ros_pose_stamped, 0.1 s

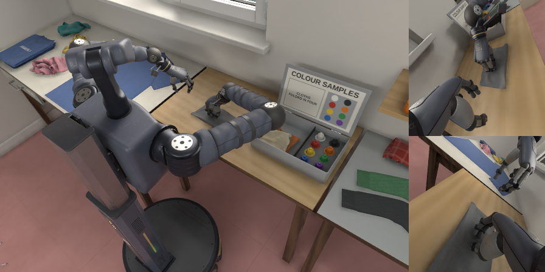R 503 14 15, -1 -3 -100, 11 99 -3, 10, tips 16 38 122, 23 63 124, 6 63 123, -10 40 58, -22 40 53. L 501 201 102, 0 -1 -100, -54 84 0, 46, tips 15 -16 124, 24 -77 125, 6 -77 125, -10 -41 65, -21 -39 59. Base. Camera -259 -649 1006, 47 47 -75, 61 -79 -11
right_pose: {position: {x: 0.5033, y: 0.0144, z: 0.0146}, orientation: {x: -0.057, y: -0.998, z: 0.015, w: 0.003}}
right_gripper: {position: 0.0103}
right_thumb: {thumb_x: 0.0159, thumb_y: 0.0377, thumb_z: 0.1218}
right_index: {index_x: 0.0226, index_y: 0.0634, index_z: 0.1237}
right_middle: {middle_x: 0.0061, middle_y: 0.0627, middle_z: 0.1235}
right_ring: {ring_x: -0.0098, ring_y: 0.0404, ring_z: 0.0578}
right_little: {little_x: -0.0216, little_y: 0.0403, little_z: 0.0528}
left_pose: {position: {x: 0.5008, y: 0.2012, z: 0.1022}, orientation: {x: 0.284, y: -0.959, z: 0.003, w: 0.002}}
left_gripper: {position: 0.0458}
left_thumb: {thumb_x: 0.0154, thumb_y: -0.0164, thumb_z: 0.1245}
left_index: {index_x: 0.0237, index_y: -0.0774, index_z: 0.1254}
left_middle: {middle_x: 0.0063, middle_y: -0.0771, middle_z: 0.1253}
left_ring: {ring_x: -0.0099, ring_y: -0.0407, ring_z: 0.0655}
left_little: {little_x: -0.0211, little_y: -0.0390, little_z: 0.0594}
base: {forward: 0.0000, left: 0.0000, turn_left: 0.000}

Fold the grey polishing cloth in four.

right_pose: {position: {x: 0.5036, y: 0.0155, z: 0.0144}, orientation: {x: -0.056, y: -0.998, z: 0.015, w: 0.003}}
right_gripper: {position: 0.0058}
right_thumb: {thumb_x: 0.0159, thumb_y: 0.0409, thumb_z: 0.1212}
right_index: {index_x: 0.0226, index_y: 0.0608, index_z: 0.1238}
right_middle: {middle_x: 0.0060, middle_y: 0.0601, middle_z: 0.1235}
right_ring: {ring_x: -0.0098, ring_y: 0.0413, ring_z: 0.0566}
right_little: {little_x: -0.0214, little_y: 0.0409, little_z: 0.0517}
left_pose: {position: {x: 0.5011, y: 0.2012, z: 0.1021}, orientation: {x: 0.284, y: -0.959, z: 0.003, w: 0.002}}
left_gripper: {position: 0.0459}
left_thumb: {thumb_x: 0.0152, thumb_y: -0.0160, thumb_z: 0.1243}
left_index: {index_x: 0.0236, index_y: -0.0772, index_z: 0.1254}
left_middle: {middle_x: 0.0062, middle_y: -0.0771, middle_z: 0.1253}
left_ring: {ring_x: -0.0099, ring_y: -0.0407, ring_z: 0.0654}
left_little: {little_x: -0.0208, little_y: -0.0391, little_z: 0.0588}
